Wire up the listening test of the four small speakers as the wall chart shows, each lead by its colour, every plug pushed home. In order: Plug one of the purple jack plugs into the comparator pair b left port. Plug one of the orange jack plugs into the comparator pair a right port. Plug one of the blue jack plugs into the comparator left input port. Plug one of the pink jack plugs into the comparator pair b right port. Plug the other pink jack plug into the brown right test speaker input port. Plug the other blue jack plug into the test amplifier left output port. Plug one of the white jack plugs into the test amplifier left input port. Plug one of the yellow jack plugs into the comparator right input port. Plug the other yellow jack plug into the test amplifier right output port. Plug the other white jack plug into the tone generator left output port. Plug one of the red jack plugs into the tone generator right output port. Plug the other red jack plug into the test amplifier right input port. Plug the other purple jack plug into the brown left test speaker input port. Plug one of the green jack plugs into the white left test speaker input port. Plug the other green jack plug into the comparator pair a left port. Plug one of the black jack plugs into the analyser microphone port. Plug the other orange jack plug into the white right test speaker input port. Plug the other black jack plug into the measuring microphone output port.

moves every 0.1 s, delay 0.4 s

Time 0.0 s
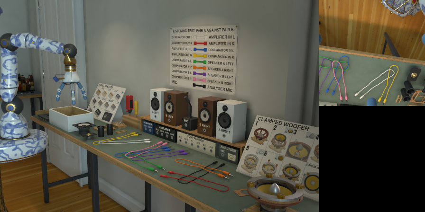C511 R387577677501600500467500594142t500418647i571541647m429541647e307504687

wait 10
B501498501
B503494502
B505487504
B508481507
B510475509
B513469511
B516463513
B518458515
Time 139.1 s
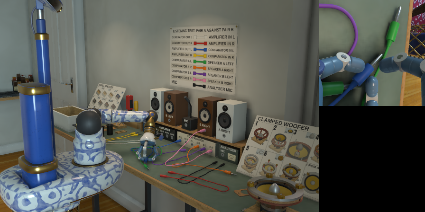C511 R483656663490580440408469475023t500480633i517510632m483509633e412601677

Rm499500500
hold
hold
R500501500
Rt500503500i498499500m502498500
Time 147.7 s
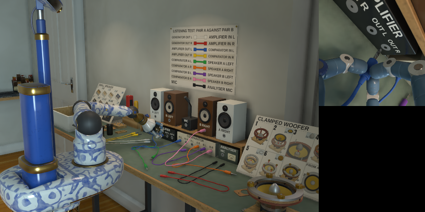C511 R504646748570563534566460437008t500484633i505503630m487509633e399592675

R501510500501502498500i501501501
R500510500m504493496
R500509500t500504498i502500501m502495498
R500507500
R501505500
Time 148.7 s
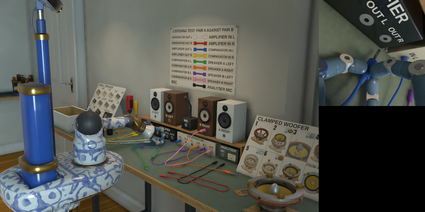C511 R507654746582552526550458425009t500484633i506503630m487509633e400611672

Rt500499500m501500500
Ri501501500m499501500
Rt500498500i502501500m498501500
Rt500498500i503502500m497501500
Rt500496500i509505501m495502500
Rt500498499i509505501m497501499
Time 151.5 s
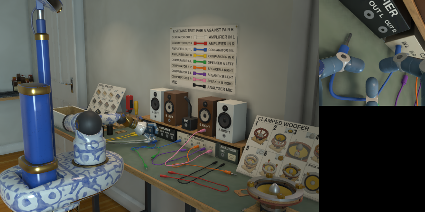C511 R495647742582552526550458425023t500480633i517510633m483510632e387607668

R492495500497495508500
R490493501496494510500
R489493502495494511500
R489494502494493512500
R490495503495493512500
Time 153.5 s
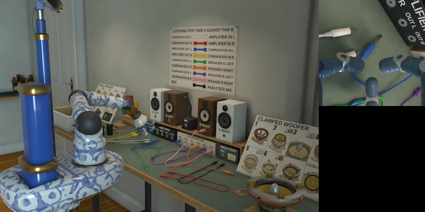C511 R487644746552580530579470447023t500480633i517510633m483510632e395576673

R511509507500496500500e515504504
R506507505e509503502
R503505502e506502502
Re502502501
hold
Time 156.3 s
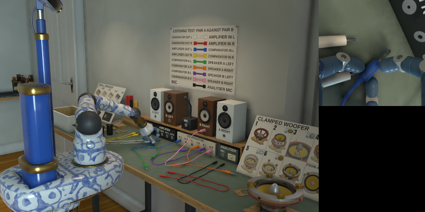C511 R494658750547580538585470457023t500480633i517510633m483510632e406580677

Rm500499501
hold
Rm500499500
hold
hold
hold
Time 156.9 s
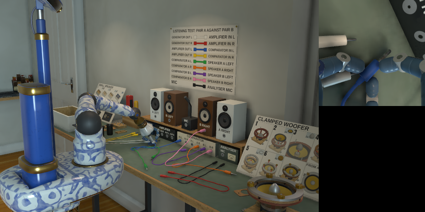C511 R494658750547580538585470456023t500481632i517510633m483510633e406580677

Rt500503501i497498500m502498500
Rt500505500i495497500m504497500
Rm504497500
Rt500505500i495497500m504497500
Rt500500499i499499499m501499499
Rt500501498i496498497m503497497
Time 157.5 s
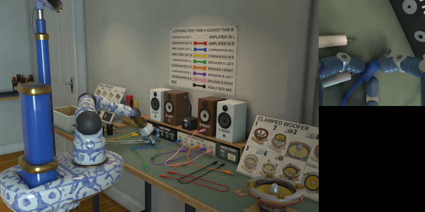C511 R493658750547580538585470457020t500482633i516509633m484510633e406580677

Rt500502497i495497496m505497496
Rm504497497
Ri497498499
Ri498499500
hold
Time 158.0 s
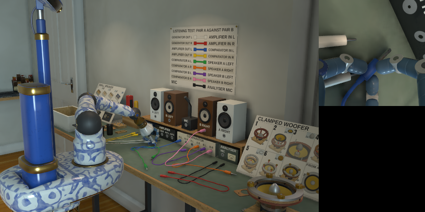C511 R494658750547580538585470456014t500484632i512507632m487508633e406580677

hold
R500498500t500504497i497498499m506495495
R501495500t500505497
R501489500t500504498i498499499m505495496e499498500
R502484500t500503498i500500501m504495497
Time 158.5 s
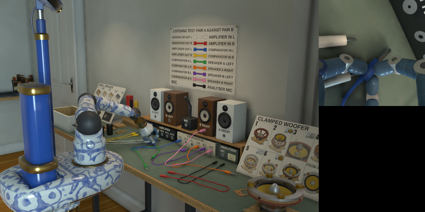C511 R494658750547580538585470456013t500485632i511506631m487508632e406580677

R504484499501499498500
R506487499
R507491501501500498500
R509495502502500497500
R511500503502499497500
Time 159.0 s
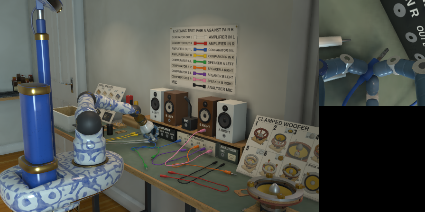C511 R494653751548579538585470457011t500485632i510505631m487508632e406579676

R511504504502499498500
R510508505
R508509504501500499500
R506505504
R504502503t500504498i501501501m504494496
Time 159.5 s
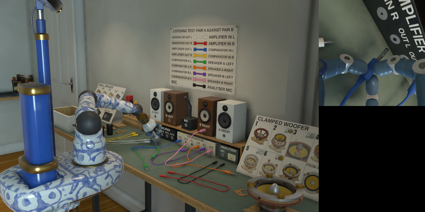C511 R499650751551576541584467457012t500485632i510505631m487508632e407577676

R503500502
hold
hold
Rt500503498i501501500m503496497
Ri501500500
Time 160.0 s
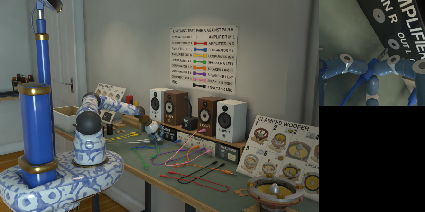C511 R503653754551575542584467457012t500484632i510506632m487508632e411580678

R500500501500500499500
R501499501501499499500i498499499m503497498
R502498502501499499500
R504498503501499498500t500502499i499500499m502497498
R504499504
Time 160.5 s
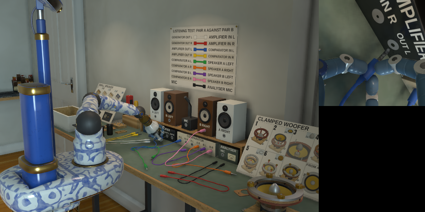C511 R503653754551575542584467457013t500484632i511506632m487508632e412580678

R504499503t500503498i499499499m503496497
R504499503m503497498
R504500503
R504500503
R503499503t500502499i501501501m502497498
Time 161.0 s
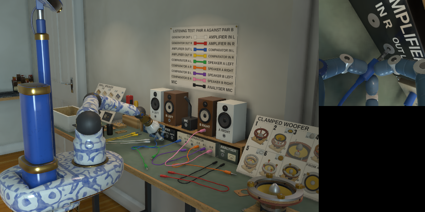C511 R504653755553573544584465457012t500484632i510506631m487508632e413581678

Ri499500500m503496498
Rm503497498
hold
hold
R500500500502500498500t500503498i499499499m504496497e496503500
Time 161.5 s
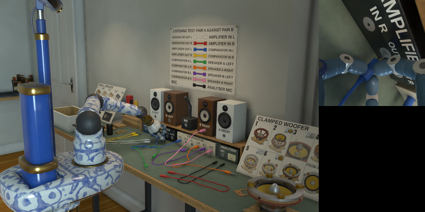C511 R506653757553573544584465457012t500484632i510506631m487508632e415582678

R500500500504500497500t500504498e492504499
R501499500504500496500t500505498i498499499m505495497
R503499501503501496500i498499499
R504500502m505495496
R504500503501500499500t500505496i498499498m507494495
R505500503t500506496i497498498
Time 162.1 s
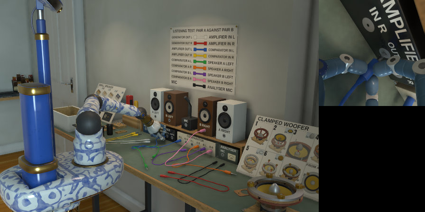C511 R506652757554571546583465456011t500484632i509505630m487508633e414583678

R505500504t500507496i496498498m509493494
Rt500508495i496498498m510493493
Rt500509494i495497497m511492492
Rm512492491
hold
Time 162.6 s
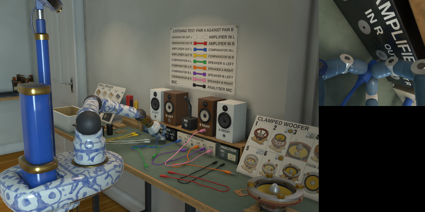C511 R507652758557567548581463455010t500485632i507504629m486507633e413584678

hold
R500500499t500507495i497498498m509494493
Rt500502499i499499500m503498498
Rt500499500i500501500m499500500
Rt500498500i501501500
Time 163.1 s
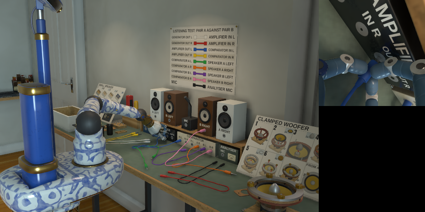C511 R508652759557567548581463455009t500485632i506503628m486508633e414584678

Rt500498500i502502500m498501500
Rt500497500i503502501m497501500
Rt500496500i504502501m496502500
Rt500497500
Rt500499500i506503502m499501500
Ri506503503
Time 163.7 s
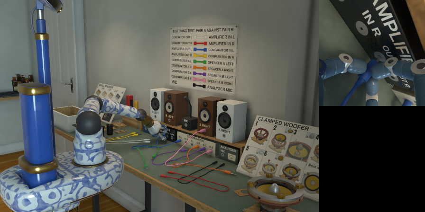C511 R508652758557567548581463455012t500483633i507504628m486508633e414584678

Ri505503503
R498500499502500498500
R496500497503500496500i502502501
R493500495504500495500
R492502494505500493500
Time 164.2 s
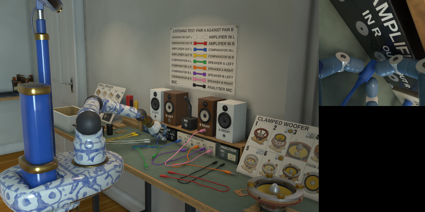C511 R508652758557567548581463455021t500480633i513507630m482510633e414584678

R494502494505500493500
R496501496504500495500
R498499499
R499499500501500499500
hold
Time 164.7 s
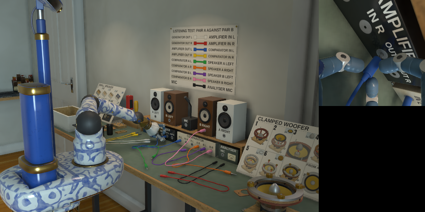C511 R506652757562559552578460452023t500480633i516510632m483510633e409584677

R500500500
hold
R501500499
R502501499500501500500t500503500i498499501m503498500
Rt500505500i496498501m505497500
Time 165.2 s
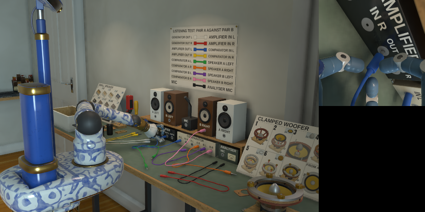C511 R505653756564555554577458451024t500480633i517510632m483510633e403590676

Rt500505500
Rt500504500i495497500m505497500
Rt500504500i495497500m505497500
Rt500504500i495497500m505497500
Rt500504500i495497500m505497500
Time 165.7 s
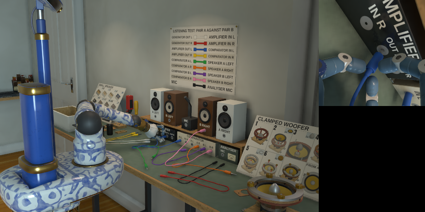C511 R505653756565554553576458450018t500483633i515509633m485508633e404590676

Rt500503498i495497496m505497496
Rt500503497m506497495
R501500501i495497495m506497494
R501499501
R502498503i496498498
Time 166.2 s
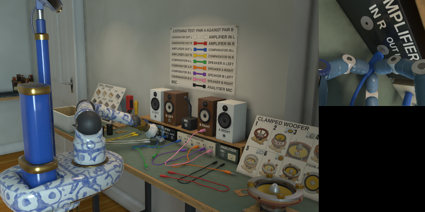C511 R505653756565554553576458450009t500487634i510506635m489506635e404590676

R504499504
R507500505
R509500507i499499500m505498498
R510500508
R511501509i498499498e517492503
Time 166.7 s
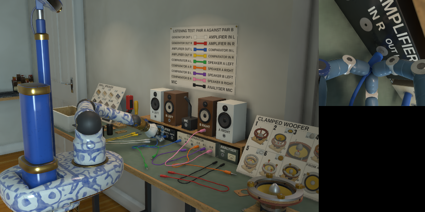C511 R505652756565555553576458450006t500488632i508505631m490505632e404589677

R509501507
R507500505
R507501505
R507501505
hold
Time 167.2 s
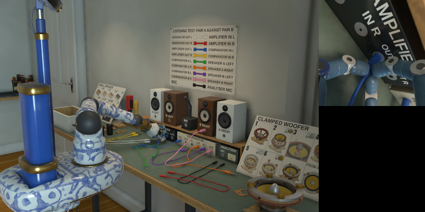C511 R508652758565555553576458450006t500487631i507504631m488505631e409586678

hold
R504501502i499499500
R501501500t500502500m505498499
R501501500t500501500m502499500
Rt500499499i500500499m499500499
Rt500498499i501501499m498501499
Rt500497500i502502500m498501500
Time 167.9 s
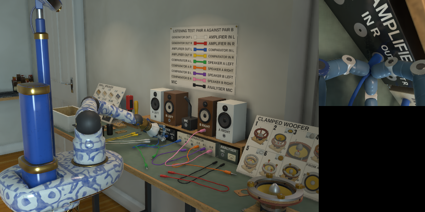C511 R508652758565555553576458450006t500487631i506504630m488505631e410586678

Rt500497500i503502500m497502500
Rt500496501i504502501m496502501
Rt500498501i505502501
Rt500498501i506503502m499502501
Ri505503502
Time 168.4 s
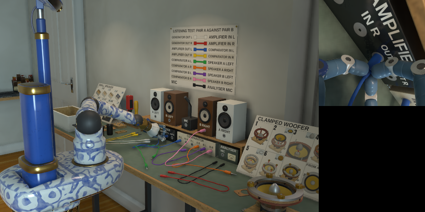C511 R508652758565554553576458450008t500486630i507505629m487506630e409586678

R499500499t500499501i504502502m500501501
Rm500501501
R498499499t500497501i504502501m498502501
R497497497t500492500i508504500m493504500
R496494496t500487501i512507501m488507501
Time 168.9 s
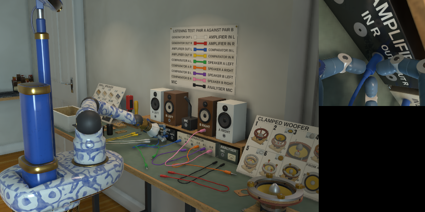C511 R508652758565554553576458450018t500482632i514508631m484508632e409586678

R495491495t500485505i515508507m485509507
R493490494t500484512i514508512m486508512
R491489493t500488511i511507511m489507511
R491489493i506504507
R494491494t500498502
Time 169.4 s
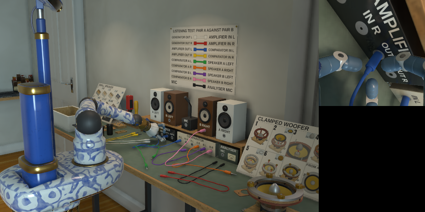C511 R507651757565554553576458450034t500475633i521512633m479512633e407586677

R496494495t500499501m499500501
R498497497t500500499
Rt500499500
hold
R499499500
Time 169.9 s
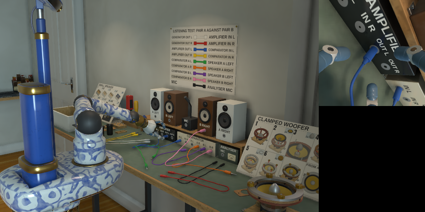C511 R502646754565554554576458450069t500458645i537522645m463522645e401583675

R497496497
R494493494
R489488491
R487485489
R486484488
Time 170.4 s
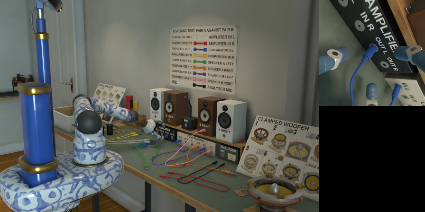C511 R502645753565554553576458450070t500457646i537522646m462522645e400582675

R486485488
R488487490
R492491493
R496496497
R499499499
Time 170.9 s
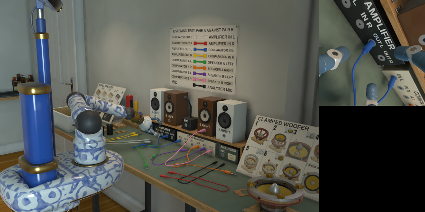C511 R496638748565554554576458450070t500457646i537522646m462522645e392578672

hold
hold
hold
B500504500
B500510500
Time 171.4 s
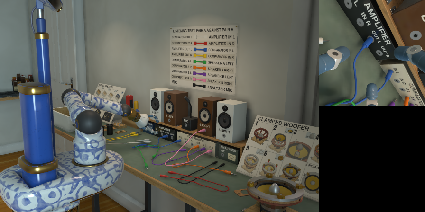C511 R492634745565554553576458450070t500457646i537522646m462522645e388574669

B500516500
B500523500
B500529500
B500534500
B500538500
B501542500
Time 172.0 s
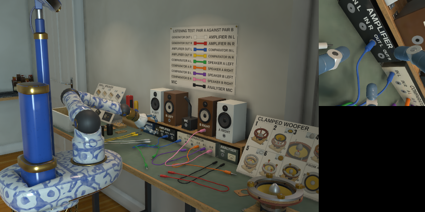C511 R490634748565554553576458450070t500457646i537522646m462522645e385574672

B501544500
R500500500 B500546500
B500546500
B500544500
B500542500
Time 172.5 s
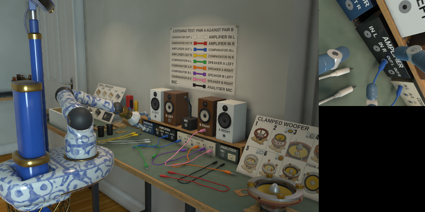C511 R477634763565554553576458450070t500457646i537522646m462522645e373574687

B500539500
B500535500
B500530500
B501523500
B501517500
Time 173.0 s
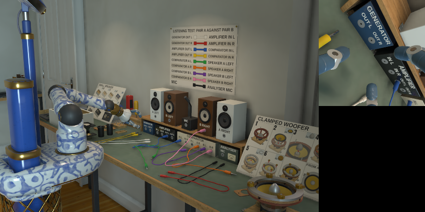C511 R462634782565554553576458450070t500457646i537522646m462522645e357574705

B500510500
hold
hold
hold
hold
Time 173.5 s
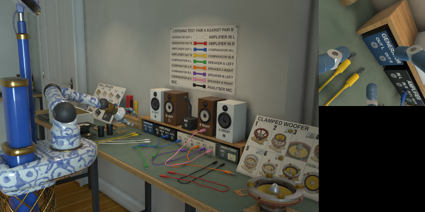C511 R453634793565554553576458450070t500457646i537522646m462521645e348574717

hold
R501499498500501500500t500501499i499499499m501499499
R502500497499503501500t500505494i494497492m506497492
R504502493498505502500t500509490i490494487m511494487
R505502492498507503500t500511489i491494489m510495489e525458499
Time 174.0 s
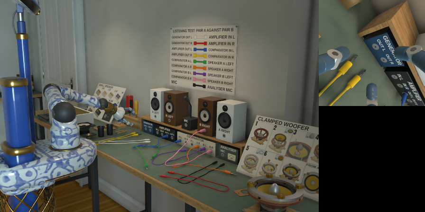C511 R452634794565554553576458450070t500457646i537522646m462521645e347574718

R506502491498508503500t500510492i491495493m509495493e552434495
R505499490498509504500i491495498m509495498e566432490
R506498485498512505500i491495499m510494499e560452489
R508500482497514506500t500503500i496497500m504497500e548471491
R511503481497516507500t500505500i496497500m504497500
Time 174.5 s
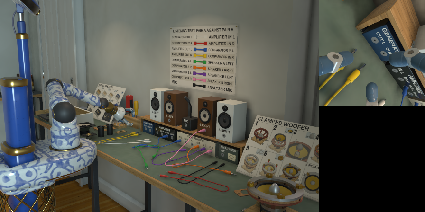C511 R454635791567557547573459446049t500466637i528516635m472516635e353563718

R511505480497516508500t500507500i497498500m503498500
R511505479498516507500
R512504480498516507500t500504500
R512504480498516507500t500500499i498499499
R512504480499516507500t500504497i493496496m507496496
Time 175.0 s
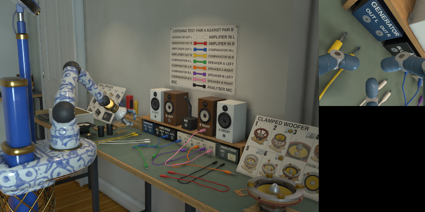C511 R458635783571564529562463431030t500474633i519511633m482510633e380541713

R511505481499515507500t500502500i499500500m500501500
R511505482499515507500t500504499i496498498m505498498
R511505485500513506500t500500502i503502502m497502502
R510506487500511505500t500500501
R509506490500508504500
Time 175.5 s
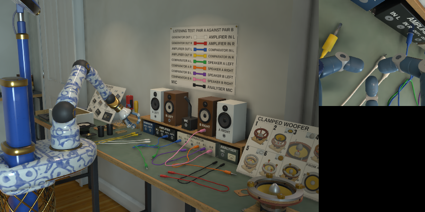C511 R464638771567574506543468416020t500480632i515508632m485508632e393539712

R507506493500506503500
R505504496500504501500
R504503497e507502500
R502502499
hold
